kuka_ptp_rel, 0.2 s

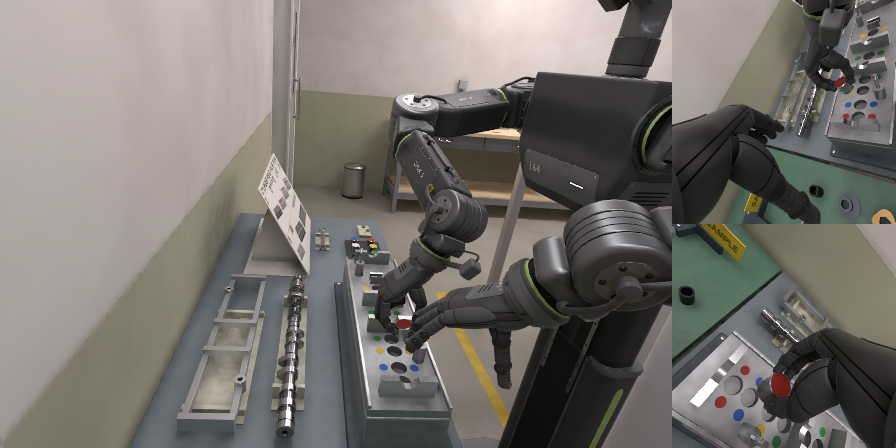R joints 84 -7 -109 84 62 -77 106, 444 137 1057, -23 2 -97, 96 -12 -23, 23, tips 13 21 104, 20 56 105, 6 56 105, -8 35 50, -18 34 46. L joints 106 83 -118 114 101 -43 -25, 453 314 1151, 0 0 -100, -67 74 0, 81, tips 13 10 103, 18 -89 104, 3 -90 105, -11 -90 102, -24 -88 86. Torso joints 928. Base. Camera 679 625 1454, -19 -90 -40, -98 18 8

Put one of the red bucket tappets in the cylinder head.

R: PTP_REL {A1 -7.62, A2 -1.53, A3 3.06, A4 -5.57, A5 -6.73, A6 -1.29, A7 -3.07}
R: GRIP(8.1)
L: PTP_REL {A1 0.01, A2 -0.08, A3 -0.01, A4 0.11, A5 -0.19, A6 0.03, A7 0.27}
